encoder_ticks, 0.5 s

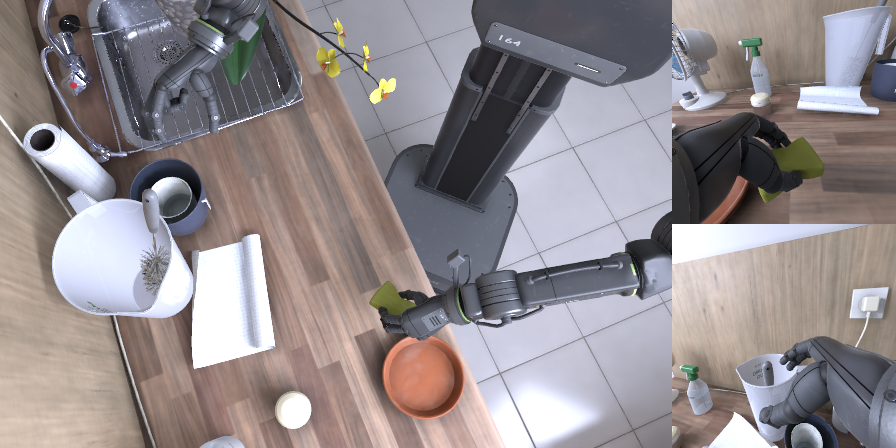R joints 80 115 -94 133 15 -28 127, 430 -440 1249, 67 36 -65, 64 -73 26, 60, tips 13 3 104, 20 75 105, 6 75 105, -9 34 55, -18 32 50. L joints 41 24 -73 85 46 -28 48, 493 -69 970, -17 -56 -81, -93 37 -6, 32, tips 12 -16 105, 20 -61 106, 5 -60 105, -8 -34 54, -18 -33 49. Torso joints 922. Camera 681 -105 1938, -28 -12 -95, -39 92 0
2953,3362,977,3564,2220,1733,3497,60,13,3,104,20,75,105,6,75,105,-9,34,55,-18,32,50,2517,2316,1212,3015,2575,1727,2594,32,12,-16,105,20,-61,106,5,-60,105,-8,-34,54,-18,-33,49,922

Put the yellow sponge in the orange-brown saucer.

2955,3361,973,3562,2215,1734,3500,60,13,2,104,20,75,105,5,75,105,-8,34,55,-18,32,49,2531,2355,1265,2892,2581,1771,2638,16,13,-22,104,20,-59,105,5,-57,105,-8,-33,54,-18,-33,48,923
